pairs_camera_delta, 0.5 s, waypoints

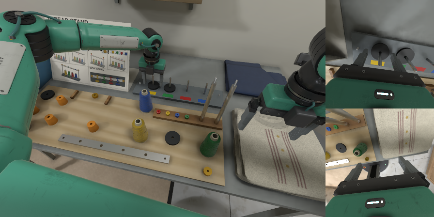R 259 52 379, -1 64 76, 97 18 -14, 110. L -48 -129 751, -1 65 76, 98 17 -13, 70. Base. Head 15 50. Camera 536, 1 -64 -77

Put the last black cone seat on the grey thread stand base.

R: position x=+0 y=+0 z=-1 rotation rx=+0.1 ry=-0.4 rz=+0.4 | L: position x=-43 y=-50 z=-68 rotation rx=+0.3 ry=+0.1 rz=-0.1 | base forward=+0 left=+0 turn_left=+0.0 | head pan=-0.1 tilt=-0.1
